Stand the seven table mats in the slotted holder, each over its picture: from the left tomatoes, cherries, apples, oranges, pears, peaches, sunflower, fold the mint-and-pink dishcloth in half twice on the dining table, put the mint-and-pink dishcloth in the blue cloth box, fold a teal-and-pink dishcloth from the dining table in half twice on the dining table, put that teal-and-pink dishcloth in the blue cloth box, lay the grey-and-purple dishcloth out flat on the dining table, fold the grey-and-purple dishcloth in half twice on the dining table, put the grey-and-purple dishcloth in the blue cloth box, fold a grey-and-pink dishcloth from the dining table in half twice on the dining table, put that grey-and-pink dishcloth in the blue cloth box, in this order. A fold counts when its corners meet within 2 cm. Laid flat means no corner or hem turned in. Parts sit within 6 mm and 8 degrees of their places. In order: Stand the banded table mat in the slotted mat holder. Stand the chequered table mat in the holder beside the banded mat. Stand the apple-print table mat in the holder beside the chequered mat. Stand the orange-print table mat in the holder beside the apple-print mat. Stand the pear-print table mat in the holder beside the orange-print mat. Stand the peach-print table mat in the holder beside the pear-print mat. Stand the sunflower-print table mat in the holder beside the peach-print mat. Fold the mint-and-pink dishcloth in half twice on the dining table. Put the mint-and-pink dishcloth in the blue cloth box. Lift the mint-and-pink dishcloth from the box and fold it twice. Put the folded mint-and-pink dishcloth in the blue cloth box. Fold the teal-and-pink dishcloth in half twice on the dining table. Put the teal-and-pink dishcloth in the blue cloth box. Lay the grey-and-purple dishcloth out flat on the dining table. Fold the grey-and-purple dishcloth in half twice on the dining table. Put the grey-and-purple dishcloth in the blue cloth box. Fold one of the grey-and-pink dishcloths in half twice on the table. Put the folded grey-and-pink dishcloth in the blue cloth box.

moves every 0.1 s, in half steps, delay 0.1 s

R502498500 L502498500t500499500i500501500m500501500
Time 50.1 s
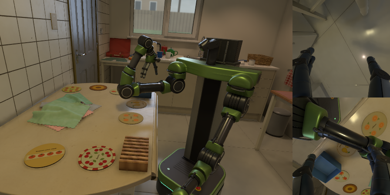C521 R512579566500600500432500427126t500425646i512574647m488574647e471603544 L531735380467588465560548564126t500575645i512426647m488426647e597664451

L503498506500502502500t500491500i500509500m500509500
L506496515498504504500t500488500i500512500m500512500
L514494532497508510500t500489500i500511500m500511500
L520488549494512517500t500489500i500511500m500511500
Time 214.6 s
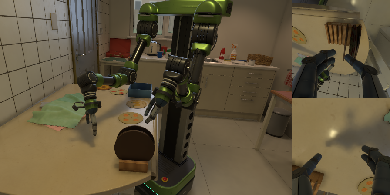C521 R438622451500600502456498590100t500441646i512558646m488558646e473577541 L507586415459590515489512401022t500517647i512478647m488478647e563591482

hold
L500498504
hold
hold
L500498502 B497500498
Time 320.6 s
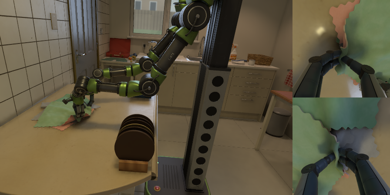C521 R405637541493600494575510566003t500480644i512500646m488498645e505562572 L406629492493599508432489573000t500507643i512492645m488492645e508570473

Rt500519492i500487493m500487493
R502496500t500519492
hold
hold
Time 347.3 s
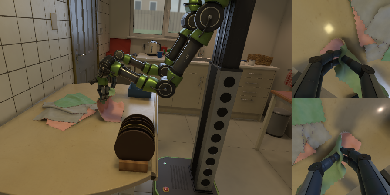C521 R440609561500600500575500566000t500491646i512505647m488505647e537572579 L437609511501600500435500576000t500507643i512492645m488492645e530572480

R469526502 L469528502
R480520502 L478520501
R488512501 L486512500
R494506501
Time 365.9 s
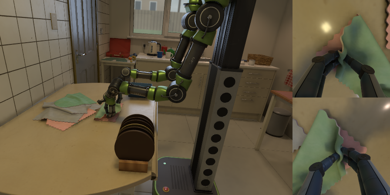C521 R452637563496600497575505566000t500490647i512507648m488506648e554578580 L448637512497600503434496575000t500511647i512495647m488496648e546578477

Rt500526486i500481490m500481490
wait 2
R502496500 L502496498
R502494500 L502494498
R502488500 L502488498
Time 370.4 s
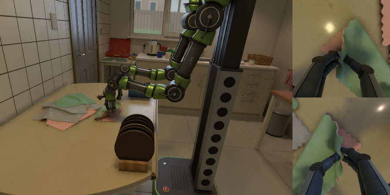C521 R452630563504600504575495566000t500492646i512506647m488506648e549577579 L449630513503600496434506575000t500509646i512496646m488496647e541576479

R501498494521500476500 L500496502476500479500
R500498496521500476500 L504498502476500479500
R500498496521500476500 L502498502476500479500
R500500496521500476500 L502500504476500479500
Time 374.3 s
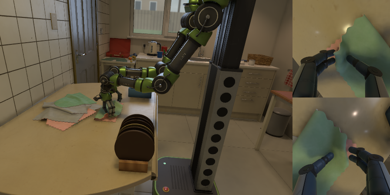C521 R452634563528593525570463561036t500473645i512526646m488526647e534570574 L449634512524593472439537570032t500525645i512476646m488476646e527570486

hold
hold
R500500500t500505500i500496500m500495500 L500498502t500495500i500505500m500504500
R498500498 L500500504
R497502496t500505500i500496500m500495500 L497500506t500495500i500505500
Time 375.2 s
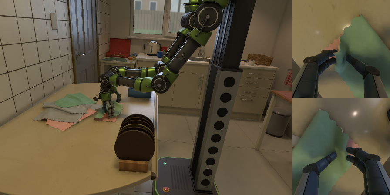C521 R450635562528593525570463561019t500483645i512519646m488517647e532569574 L447635513524593472439537570018t500517646i512484647m488482646e526569487

R495502493t500505500i500496500m500495500 L495502505t500495500i500505500m500504501
R495502493t500505500i500496500m500495500 L497502506t500495500i500505500
R497502494t500505500i500496500m500495500 L497502506t500495500i500505500m500505500
R497500496t500505500i500496500m500495500 L497502506t500495500i500505500m500506500
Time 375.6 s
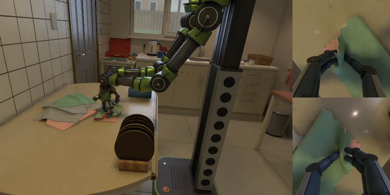C521 R449636561528593525570463561009t500488646i512515646m488512647e531569573 L446636514524593472439537570008t500512646i512488647m488485647e525568488

R498500496t500505500i500496500m500495500 Lt500495500i500505500m500506500
Rt500505500i500495500m500495500 Lt500495500i500506500m500505500
Rt500505500i500495500m500494500 Lt500495500i500506500m500506500
Rt500506500i500495500m500494500 Lt500494499i500507499m500506499
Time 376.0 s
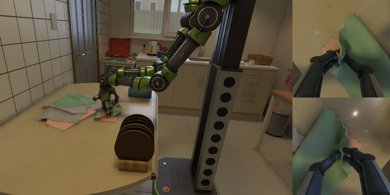C521 R449636560528593525570463561002t500491647i512511647m488509648e530568573 L446636515524593472439537570000t500509647i512492648m488491648e524568488

Rt500502499i500494500m500492499 Lt500498499i500508499m500507499
Ri500493499m500491498 Li500504499m500508499
Ri500492499m500496498 Li500504498m500508499
Ri500492499m500497498 Lt500491496i500508496m500505497
Ri500492499 Lt500482492i500514494m500511494
Rt500512495i500492496m500489496 Lt500475487i500519490m500516490
Rt500520490i500487492m500482492 Lt500475486i500520489m500518490
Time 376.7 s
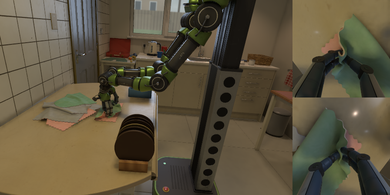C521 R449636560528593525570463561000t500490647i512506647m488506648e530568573 L446636515524593472439537570000t500508646i512494648m488494647e524568488

Rt500526486i500482490m500477489
Li500520490m500517491
Ri500483491 Lt500476487
hold
R502496500498500502500 L502496498502500502500
R504492502498500504500 L504492498504500502500
R508486503493500507500 L508486497507500507500
R512480503490500513500 L511482495511500509500
R515476506486500514500 L515478492514500514500
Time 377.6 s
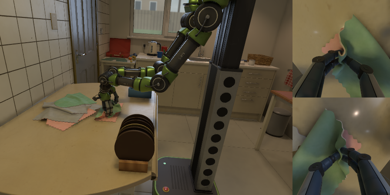C521 R449635560526594522571466562000t500490647i512505647m488506648e534570574 L446635515522594475438534571000t500508646i512494648m488494647e527570486

R517472506486500516500 L515474492516500514500
R517474508486500516500 L517474492518500514500
R515476506486500516500 L513474492516500514500
R512480503488500515500 L511478491513500512500
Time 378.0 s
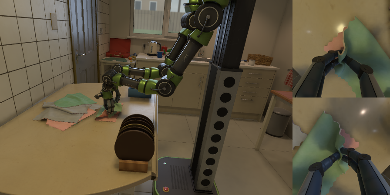C521 R451630561516598514574478564000t500490647i512505647m488506648e542574577 L449631513514598484436521574000t500508646i512495648m488494647e536574482

R510484503491500511500 L509484495509500509500
R506490503 L506490497505500505500
hold
hold
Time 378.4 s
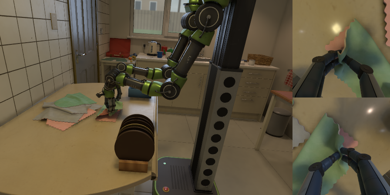C521 R453628562510599509575486565000t500490647i512505647m488506648e546576578 L450628513509599489435514575000t500508646i512495648m488495647e539576481

hold
R502500498502500496500 L502500500498500498500
R502502498505500495500 L502502500495500495500
R502506498509500489500 L502506502489500491500
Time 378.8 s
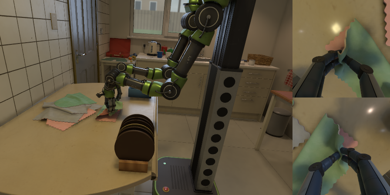C521 R453628562511599510575485565000t500490647i512505647m488506648e545575578 L450628513510599489435515575000t500508646i512495648m488495647e538575481

R500510498514500486500 L502510502484500486500
R498512496512500485500 L500512504485500488500
R495512495 L495512505
R495512495502500498500m500479489 L493512505498500500500
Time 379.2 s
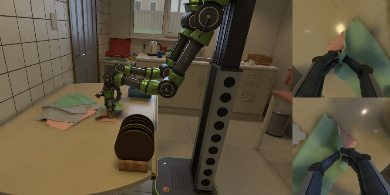C521 R452630561519597516573475564000t500490647i512505647m488506648e540573576 L450630513516597481437525573000t500508646i512495648m488494647e534573483

R492512497500500504500 L491512505502500502500
R490512497497500506500 L491512505504500502500
R490512497 L491512505505500505500
R488512497495500505500 L489512505505500505500
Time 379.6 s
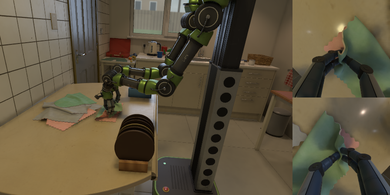C521 R451632561518597516573476564000t500490646i512505647m488506648e539573576 L448633514516597482436524573000t500508646i512495648m488494647e532573484

R491510495495500505500 L492512503505500505500
R494510497491500511500 L494510503509500509500
R496508498486500514500 L496506502514500514500
R500506500481500520500 L500506502520500519500
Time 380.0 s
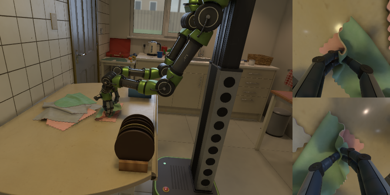C521 R449635560514598512574481565000t500490646i512505647m488506648e541574577 L446635515512598486436519574000t500508646i512495648m488494647e534573483

R500504500481500524500 L502504500524500521500
R502506500479500524500 L502506500524500521500
R500504498479500524500 L500506500524500521500
R502504500481500522500 L500506500522500519500
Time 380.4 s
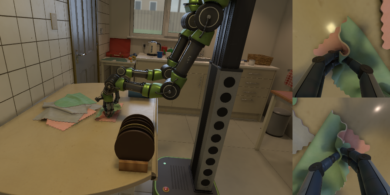C521 R448636560501600501575499566000t500490647i512505647m488506648e548577579 L446636515501600499434501575000t500508646i512495648m488495647e541576479

R502506500483500520500 L502506498520500519500
R504504502486500516500 L502504498516500514500
R502504502491500511500 L504502498511500509500
hold
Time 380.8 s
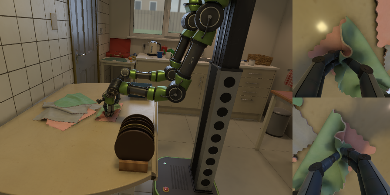C521 R448636560490599491575514565000t500490647i512505646m488506648e554578580 L445637515491599510435486575000t500508646i512495647m488495647e546578477

R502502500498500504500
L500502500502500502500
hold
hold
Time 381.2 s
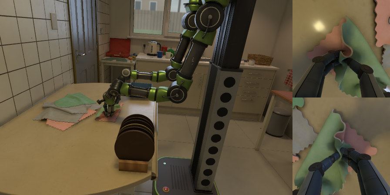C521 R448637560488599489574516565000t500490647i512505646m488506648e554578581 L445637515490599512435484574000t500508646i512495647m488495647e547578476

L502500500500500500500
hold
hold
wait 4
R497500496502500496500 L500500502496498498500
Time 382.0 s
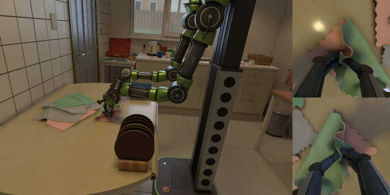C521 R448637560488599489574516565000t500490647i512505646m488506648e554578581 L445637515490599512435484574000t500508646i512495647m488495647e547578476

R493498493505500493500t500516491i500491495m500488493 L500498504495494495500t500486492i500510494m500508495
R491498493507500491500t500498497i500508499m500506498 L502498502493492493500t500507498i500490499m500489500
R495500495509500491500t500483499i500521500m500520499 L504500498491490493500t500523499i500475499m500476500
R498498498509500493500t500480500i500523501m500522500 L507500495491490493500t500527500i500474500m500473500
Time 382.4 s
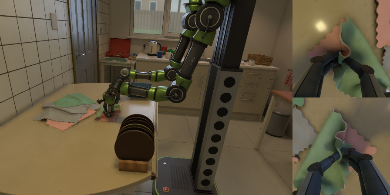C521 R447637559493600494575509565017t500482645i512516646m488516646e551577580 L446637515493600507431490572022t500521645i512482646m488482646e546578477

R502498500507500493500t500482501i500519501m500519500 L509498495493490493500i500479500m500479500
R504498502505500495500t500493500i500508500 L511498493495488493500t500509500i500487500m500485500
R503500504i500502500m500506500 L511500491498488496500t500502500i500492500m500490500
R505498507m500501500 L511500489498488498500i500497500m500493500
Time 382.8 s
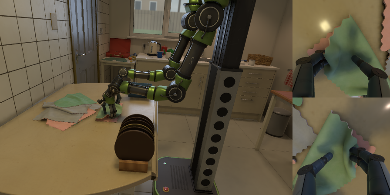C521 R447637559496600496575505566042t500470645i512528646m488530646e549577579 L447637514496600504426495567053t500534645i512465646m488464646e546578478

R509498509m500499500 L511500489500488500500i500501500
R511498511t500503500i500498500m500498500 L511498489500488502500t500498500m500498500
R513500512t500501500i500500501 L511498489500488502500t500490498i500507499m500508500
R513500512i500501500 L511498489500488500500t500483496i500512498m500515499
